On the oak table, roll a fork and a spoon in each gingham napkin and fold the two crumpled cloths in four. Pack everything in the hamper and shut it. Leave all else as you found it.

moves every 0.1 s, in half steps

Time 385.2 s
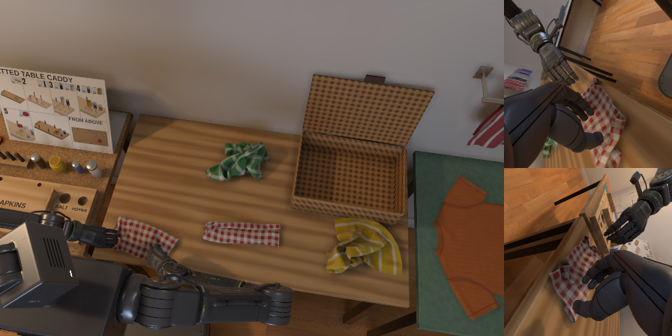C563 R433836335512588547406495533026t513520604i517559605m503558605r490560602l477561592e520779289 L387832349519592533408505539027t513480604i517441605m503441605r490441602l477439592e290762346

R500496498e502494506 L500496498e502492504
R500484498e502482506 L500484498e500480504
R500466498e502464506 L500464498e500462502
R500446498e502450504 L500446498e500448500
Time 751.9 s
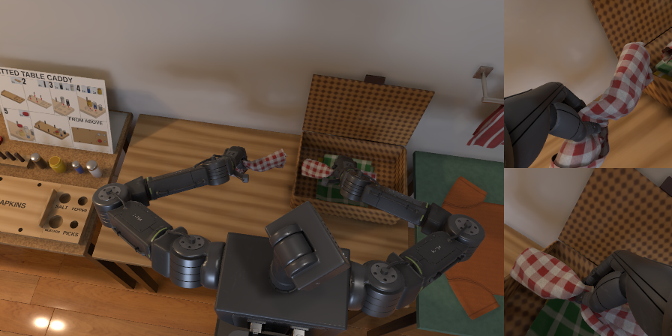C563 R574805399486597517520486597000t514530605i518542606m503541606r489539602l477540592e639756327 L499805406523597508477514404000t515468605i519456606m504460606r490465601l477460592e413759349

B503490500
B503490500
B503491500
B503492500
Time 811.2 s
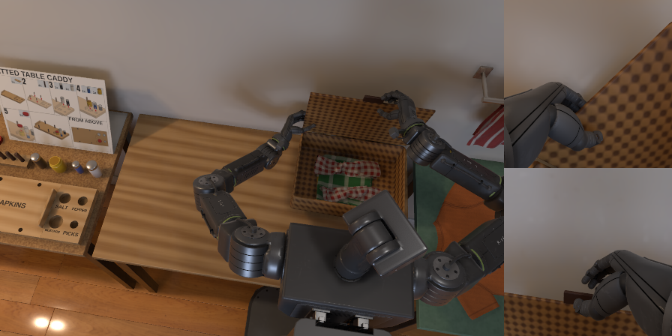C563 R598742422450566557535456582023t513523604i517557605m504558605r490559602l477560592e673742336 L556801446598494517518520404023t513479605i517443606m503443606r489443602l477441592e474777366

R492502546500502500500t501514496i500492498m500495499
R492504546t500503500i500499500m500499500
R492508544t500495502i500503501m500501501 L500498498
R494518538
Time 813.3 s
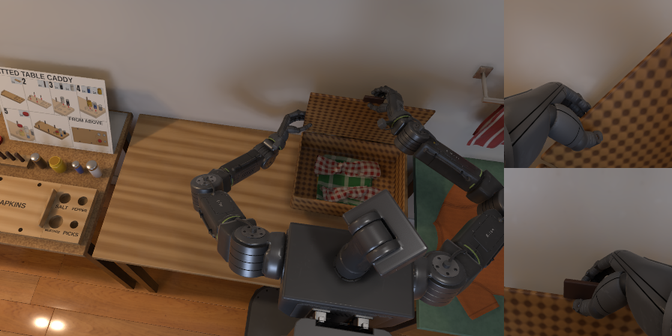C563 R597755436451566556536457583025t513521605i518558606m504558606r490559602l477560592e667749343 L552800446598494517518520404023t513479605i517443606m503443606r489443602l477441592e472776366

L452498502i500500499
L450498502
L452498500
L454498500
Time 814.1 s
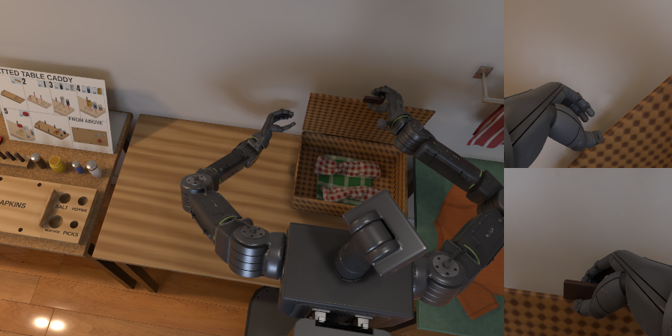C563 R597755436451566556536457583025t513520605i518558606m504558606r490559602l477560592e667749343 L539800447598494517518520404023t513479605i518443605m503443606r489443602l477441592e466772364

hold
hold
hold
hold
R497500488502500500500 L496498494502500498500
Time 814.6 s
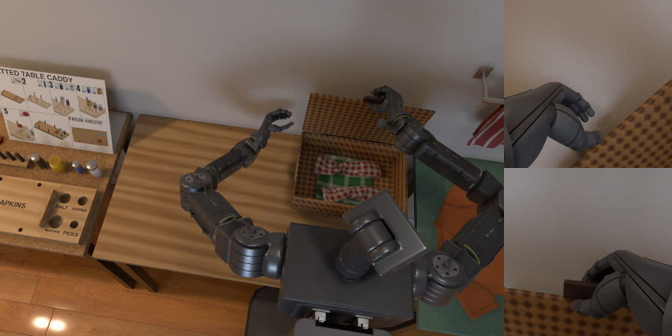C563 R597755436451566556536457583025t513520605i518558606m504558606r490559602l477560592e667749343 L537800448598494517518520404023t513479605i518443605m503443606r489443602l477441592e465771365

R497502478504498498500 L489498488504498498500
R496504464508494498500 L481496483506496498500
R496506456508492498500 L475494479506496498500
R494508452510492498500 L471494475506496496500
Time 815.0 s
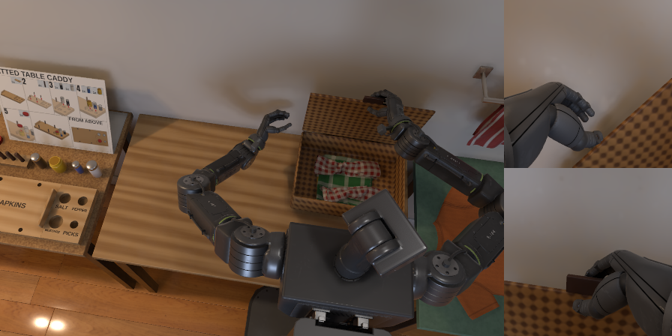C563 R596756432450565557534454582025t513520605i518558606m504558606r490559602l477560592e669750340 L535800446598492518519522404023t513479605i518443605m503443606r489443602l477441592e463772363

R494508450508492498500 L469496475508496496500
R494510450510492498500 L469496475508496496500
R494512450510492496500e517506471 L469496475508494498500
R494514450510492496500 L471496475508494498500
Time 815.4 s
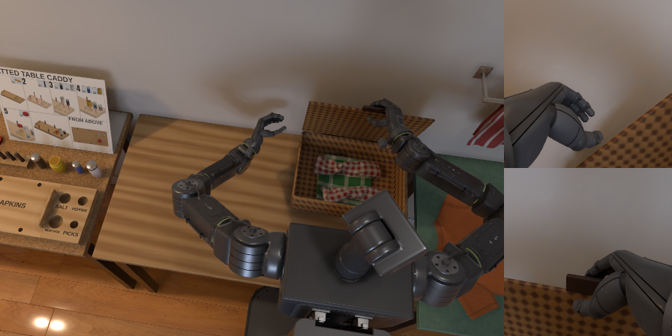C563 R595757424449563558530449581025t513520605i518558606m504558606r490559602l477560592e671752335 L530800442597490520522525406023t513479605i518443605m503443606r489443602l477441592e460772360

R494516450508492496500 L471496475508494496500
R494516452508492496500 L471496475508496496500
R494518452508492496500 L469496475508496496500
R494520454508492496500 L469496475508496498500
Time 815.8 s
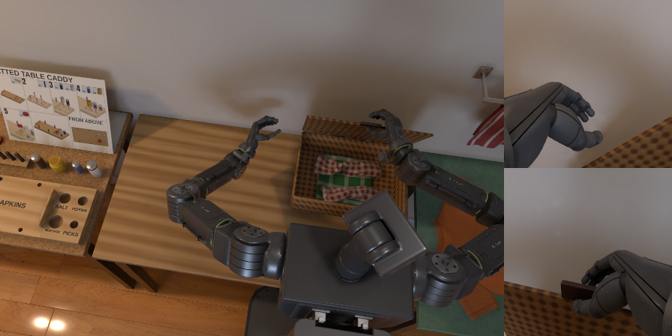C563 R594760417448562559525445580025t513520605i518558606m504558606r490559602l477560592e674754330 L525799439597487523526528407023t513479605i518443605m503443606r489443602l477441592e457772356

R494520454510492496500 L469494475508494498500
R496520454510492496500 L471496475508494496500
R494522454510492496500 L471496475508494496500
R496524454508492494500 L469496477508496496500
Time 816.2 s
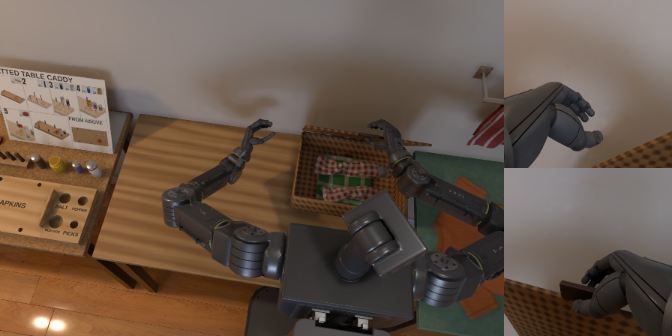C563 R593763410447560560520440577025t513520605i518558606m504558606r490559602l477560592e675756325 L520799435596484525529532410023t513479605i518443605m503443606r489443602l477441592e454772353

R494526456508492494500 L469496477508496496500
R494526456508492494500 L469496477508496496500
R494526458510492494500 L471496475506494498500
R494528458510494494500t499501499e507508474 L471496475506494498500
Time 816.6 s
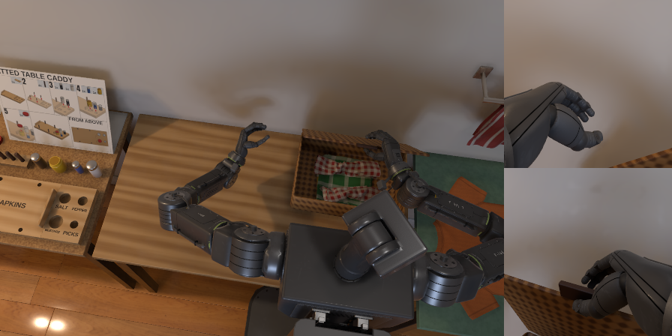C563 R592768403447559561515436575025t513520605i518558606m504558606r490559602l477560592e677758320 L515798432595482527532534412023t513479605i518443605m503443606r489443602l477441592e451772351

R496528458508494494500 L471496475508494498500
R496530460508494494500 L469496475508496496500
R496532460508492494500 L469496475508496496500
R494534462508492494500 L471496475508496496500
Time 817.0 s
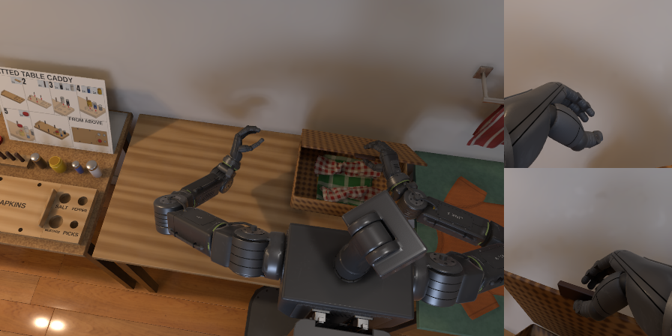C563 R591772397447558562510432573025t512520604i518558606m504558606r490559602l477560592e678759315 L510797429593479529535537414023t513479605i518443605m503443606r489443602l477441592e449771348

R496534462508494494500 L471496475508494496500
R494534462510494494500t500502500 L471496477508494496500
R494536464510494494500 L469496477508494496500
R496538466508494492500 L471496475508496498500e490492492
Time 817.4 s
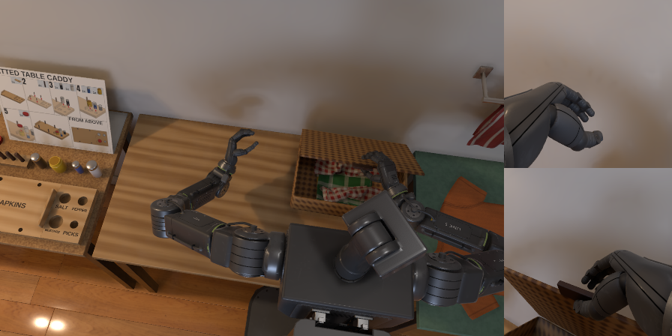C563 R590778391447557563505428569025t512520604i518558606m504558606r490559602l477560592e678762311 L505797425592476531539540417023t513479605i518443605m503443606r489443602l477441592e447771345

R496538466508494492500t501502500 L471496475508496498500
R497538468508494492500 L471496475508496498500
R497538468508496492500 L469496477508494496500
R497540470508496492500 L469496475508494496500e493506480
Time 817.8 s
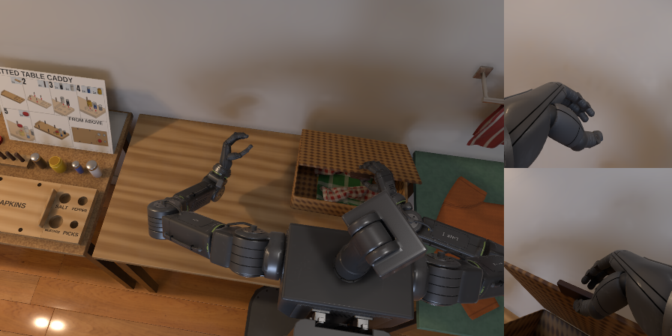C563 R590784386448557563499425566024t513521604i518558606m504558606r490559602l477560592e678764307 L501797422591473532541543420023t513479605i518443605m503443606r489443602l477441592e445770344

R497540470508496492500t500501500 L469496475508494496500e493506478
R497540472510496492500 L471494475508496496500e493506478
R497542472510496492500 L471494477508496496500e493504480
R497540474508496492500 L473496477506496498500e493504480
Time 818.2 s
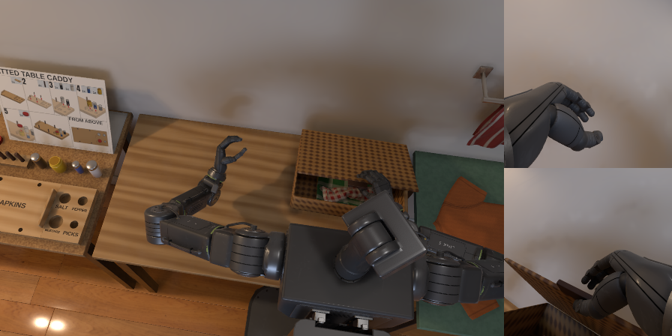C563 R589791382449556565494422563025t513521605i518558606m504558606r490559602l477560592e677766304 L495796418589470534545545423023t513479605i518443605m503443606r489443602l477441592e444770340

R497538478506496494500 L475498479506496498500e495504482
R497530482506496494500 L479496483506496498500e495506484
R499524486 L483496487e497506486
R500516490 L490498490504498498500
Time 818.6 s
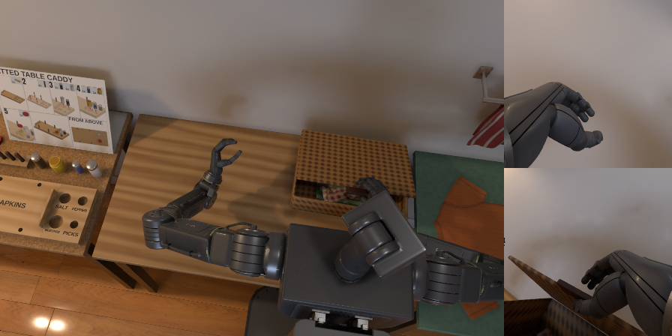C563 R589796379450556566490420560025t513521605i518558606m504558606r490559602l477560592e676768303 L492796416588468535547547425023t513479605i518443605m503443606r489443602l477441592e443771337

hold
hold
hold
hold
R500504496502500498500
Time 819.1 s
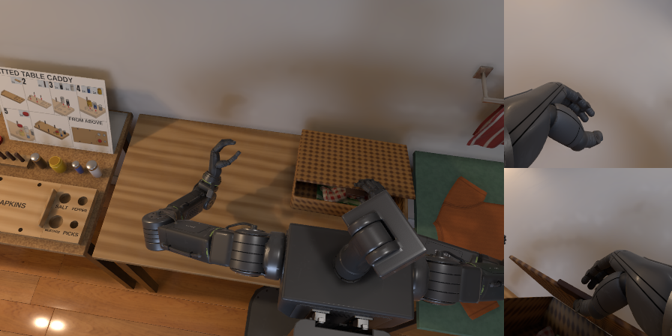C563 R589798379450556566490420560025t513521605i518558606m504558606r490559602l477560592e676769303 L491795415588467535547547426023t513479605i518443605m503443606r489443602l477441592e443772337

R500510492504500496500
R500518490504498496500
R499524488506498496500
R499528486506498494500
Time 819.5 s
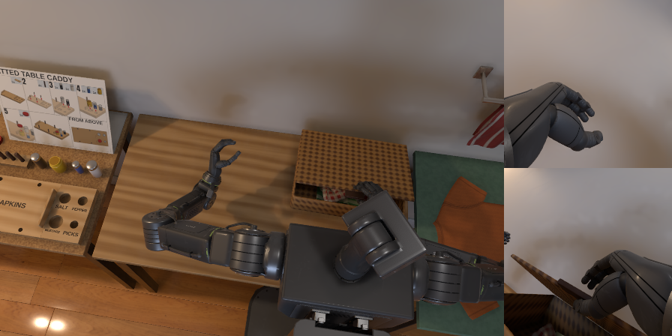C563 R588801378451555567488419558025t513521605i518558606m504558606r490559602l477560592e675769302 L491795415588467535547547426023t513479605i518443605m503443606r489443602l477441592e443772337

R499530486506498494500
R499530486506498494500
R499530488506498494500
R499532488506498494500
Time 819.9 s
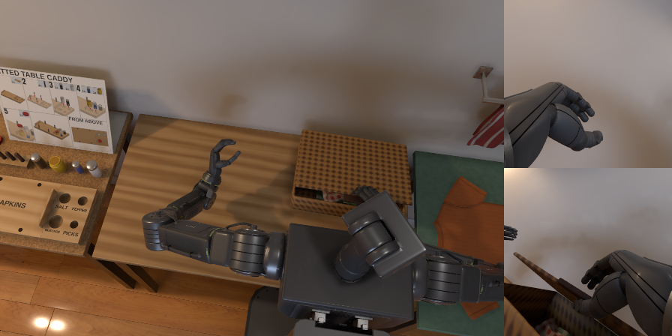C563 R588806376452555568484418555025t513521605i518558606m504558606r490559602l477560592e674771301 L491795415588467535547547426023t513479605i518443605m503443606r489443602l477441592e443772337

R500532490506498494500
R500532490506498494500
R500530490504498494500
R500532490504500494500t500500499
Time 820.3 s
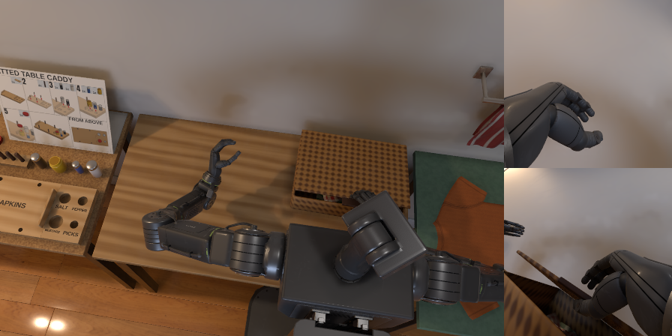C563 R588811375453554570481417552024t513521605i518558606m504558606r490559602l477560592e673774301 L491795415588467535547547426023t513479605i518443605m503443606r489443602l477441592e443772337

R500532490504500494500
R500532490506500494500
R500532492506500494500e492512508
R500530494506498494500
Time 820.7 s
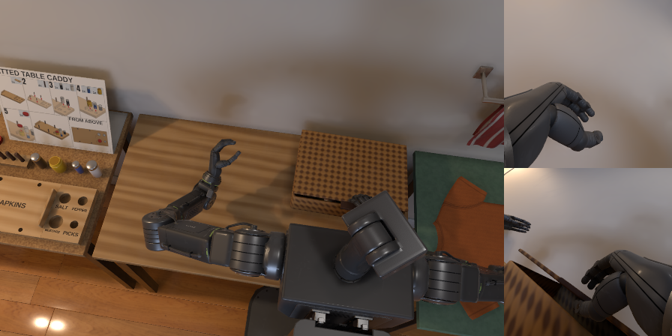C563 R588816374455554571478416550025t513520604i518558606m504558606r490559602l477560592e672776301 L491795415588467535547547426023t513479605i518443605m503443606r489443602l477441592e443772337

R500532494506498494500t500501501
R500532494506500492500
R500532494506500494500t499502501
R500530496504500494500
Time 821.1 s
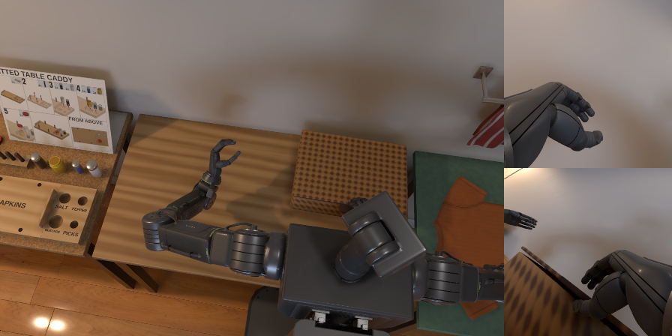C563 R588821373456553573475415547025t512520605i518558606m504558606r490559602l477560592e670778302 L491795415588467535547547426023t513479605i518443605m503443606r489443602l477441592e443772337

R500528496504500496500
R500522498502500496500
R500518498
Rt501499500
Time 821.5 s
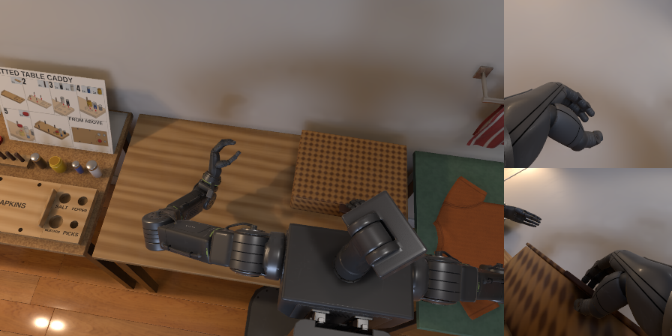C563 R588825373457553573473415546024t512522605i518559606m504559606r490559602l477560592e669780303 L491795415588467535547547426023t513479605i518443605m503443606r489443602l477441592e443772337

hold
Rm500499499
Ri500498499
hold
R500502498m500497499
R502502494t500495500i500503500m499503500r500505500l500505500 L500498496t500506500i500494500m500494500r500494500l500494500
R505500486t500489500i500510500m499510500r500510500l500511500 L500496492t500511500i500489500m500489500r500490500l501491500
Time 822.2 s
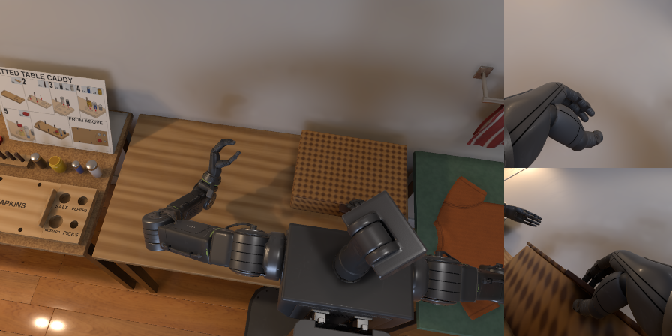C563 R588825373458553573473415546027t513520605i518560605m503560605r490560602l477561592e668780303 L491795415588467535547547426025t513479605i518442605m503442606r489442602l477440592e443772337

R509498476t500484499i500517499m499516499r500512500l500513500 L497496486t500516500i500484500m500486500r500488500l501487500
R511494467t500482499i500520499m500520499r500515500l500513498 L495494480t500518500i500482500m500484500r500483500l500484498e491496482
R512492459t500481500i500518500m501518500r500515500l500513496 L495494476t500519500i500482500m500481500r500483500l499483496e491496478
R512492455t500483498i500514499m501515500r500519500l500511496 L495494474t500517499i500486500m500482500r500483500l499487495e491498476
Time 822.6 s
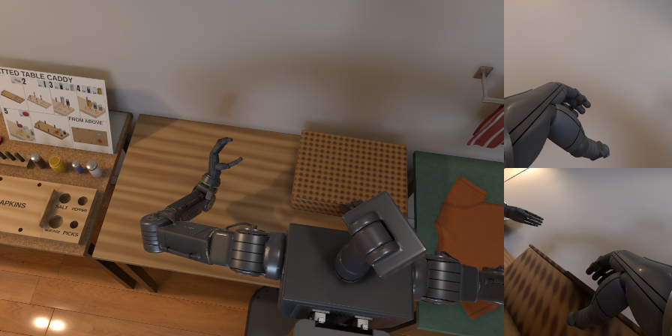C563 R589825369458553573473415546068t513500605i518582605m503581605r490577603l477578590e670778301 L490795413588467535547547426065t513500605i518421605m503423606r489423603l477421590e442771335

R510490456t500489498l500508496 L495492474t500511498l500492496e491498478
R508488458r500507499l500506497 L495492476i500495499m500494499r500493500l500495497e489494480
R508482460t500499500r500502499 L495492476r500496499e491496480
R506474464l499503498 L495492476
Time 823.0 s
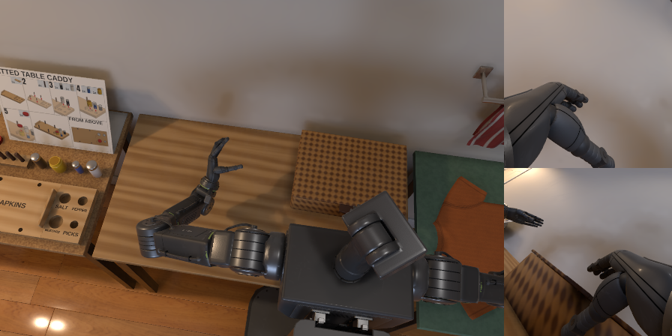C563 R591823362458553573473415546081t513490603i518586605m503589605r490589602l477586587e672776297 L489794409588467535547547426081t513510603i518412604m503411605r489411602l477414587e440770331

R505466472 L495494476
R501462478 L495494476e491492482
R501458482 L495494476e491494480
R499456484l500499501 L495494474e491494478
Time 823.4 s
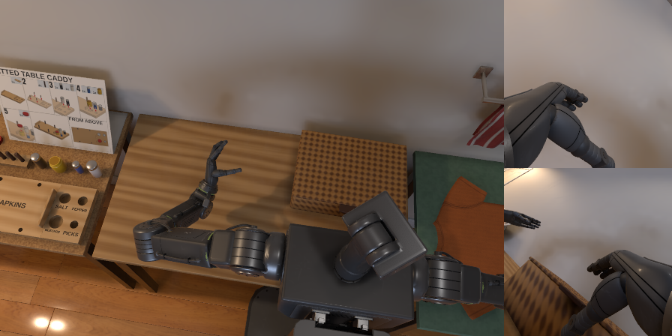C563 R591818358458554573473416546081t513489603i518586605m503589605r490590602l476588586e675772295 L489793406588467535547547425081t513510603i518411604m503410605r489410602l477415587e439769328

R501456486 L495492474e491492480
R499456486l500499501 L493492474e491490482
R501456486l500501500 L495492476e491490482
R499456486 L495494476e491490482
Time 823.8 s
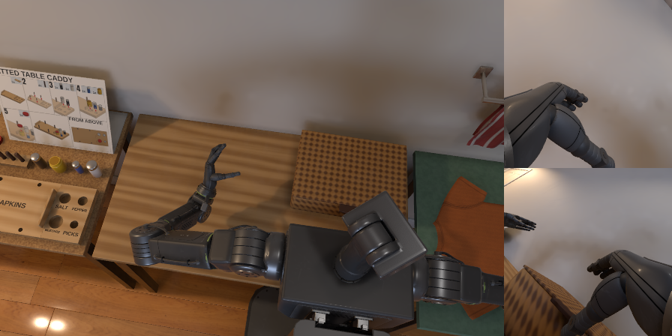C563 R591811356458554573473416546081t513489603i518586605m503589605r490590602l476587586e677767293 L487792402588467535547547425081t513510603i518411604m503410605r489410602l477415587e437768325

R501456486 L495494476e493494482
R499456484 L495492476e491490482
R501456484 L493492476e493490482
R499460486 L495494476e493490484
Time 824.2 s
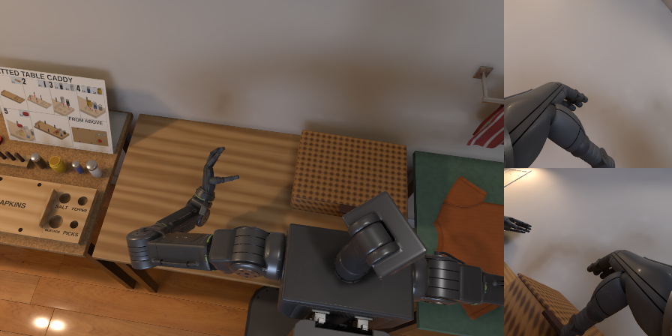C563 R591804354458554573473416546081t513489603i518586605m503589605r490590602l477587587e679763292 L487791399588467535547547426081t513510603i518411604m503410605r489410602l477414587e436766323

R501464488 L495494480e495494484
R500472490 L497496484e495496486
R502478492 L497496488e497498488
hold
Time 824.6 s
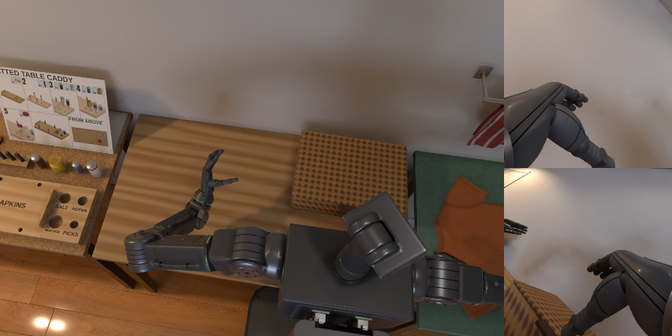C563 R591799352458554573473416546081t513489603i518586605m503589605r490590602l477587587e680760291 L486791396588467535547547426081t513510603i518411604m503410605r489410602l477414587e435765321

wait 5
L502500498
hold
hold
hold
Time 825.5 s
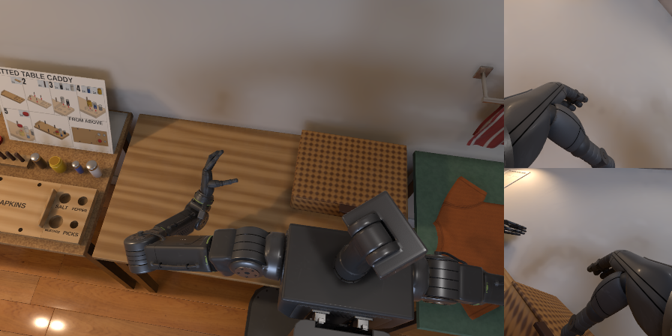C563 R591798352458553573473415546081t513489603i518586605m503589605r490590602l477587587e680759291 L486791396588467535547547426081t513510603i518411604m503410605r489410602l477413586e435765320

B499500500
B491500500
B477500500
B461500500
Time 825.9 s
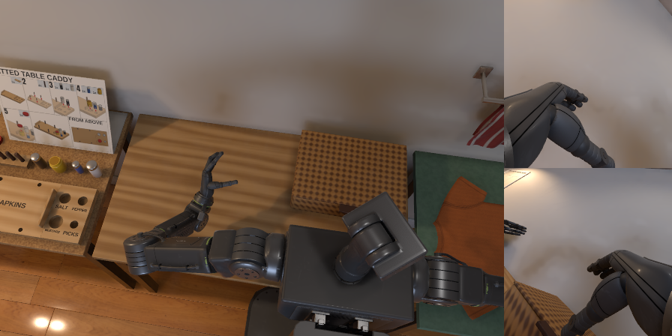C563 R591798350458554573473416547081t513489603i518586605m503589605r490590602l477587587e680759287 L486791393588467535547547425081t513510603i518411604m503410605r489410602l477413586e435765316

B450499500
B443499500
B443500500
B450500500
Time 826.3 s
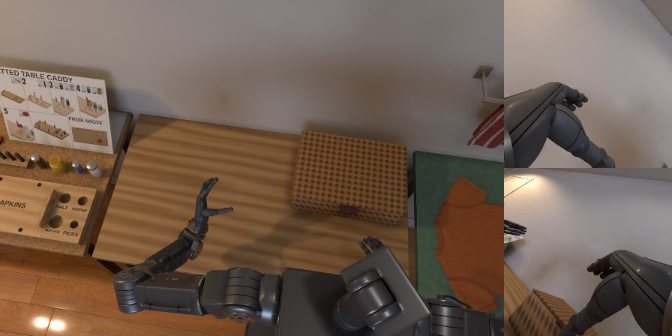C563 R588798325458553573473415546081t513489603i518586605m503589605r490590602l477587587e677759264 L482790368588467535547547426081t513510603i518411604m503410605r489410602l477413586e431765294

B462500500
B477500500
hold
hold
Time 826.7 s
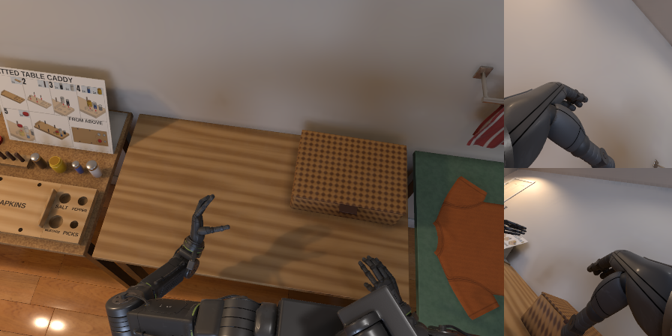C563 R586798314458553573473415546081t513489603i518586605m503589605r490590602l477587587e675759253 L480790357588467535547547426081t513510603i518411604m503410605r489410602l477413586e430766283

hold
R500500500
hold
hold
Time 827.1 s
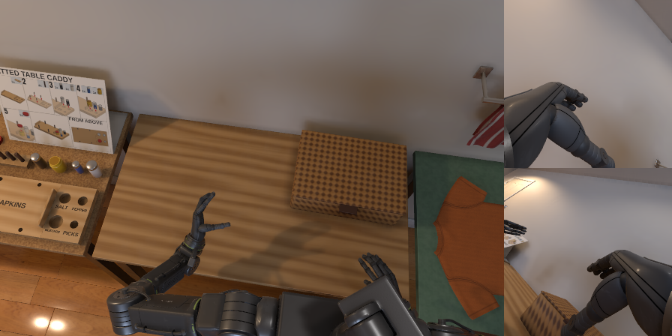C563 R586798315458553573473415546081t513489603i518586605m503589605r490590602l477587587e675759254 L481791359588467535547547425081t513510603i518411604m503410605r489410602l477413586e430765283

hold
hold
hold
hold
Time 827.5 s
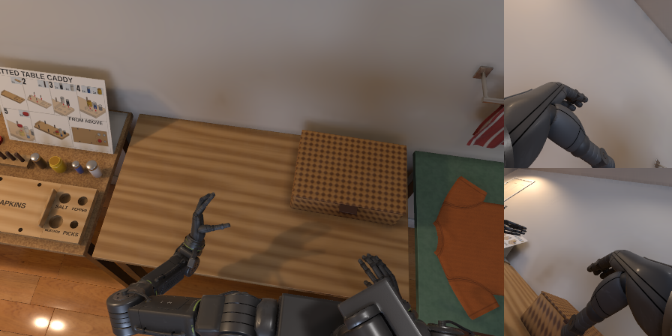C563 R586798315458553573473415546081t513489603i518586605m503589605r490590602l477587587e675759254 L481791359588467535547547425081t513510603i518411604m503410605r489410602l477413586e430765283

hold
hold
hold
hold
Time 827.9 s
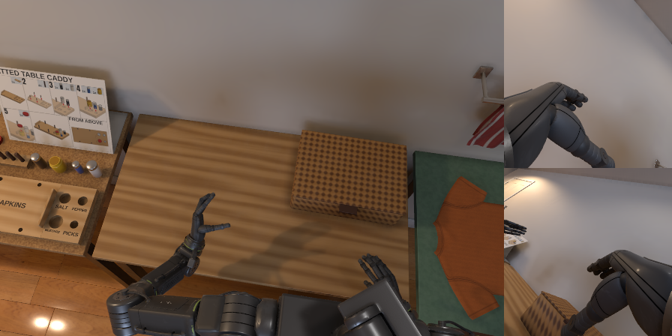C563 R586798315458553573473415546081t513489603i518586605m503589605r490590602l477587587e675759254 L481791358588467535547547426081t513510603i518411604m503410605r489410602l477413586e430765283

hold
hold
hold
hold
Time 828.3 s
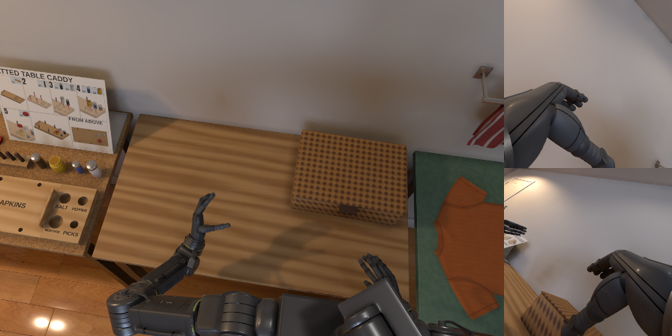C563 R586798315458553573473415546081t513489603i518586605m503589605r490590602l477587587e675759254 L481791358588467535547547426081t513510603i518411604m503410605r489410602l477413586e430765283

hold
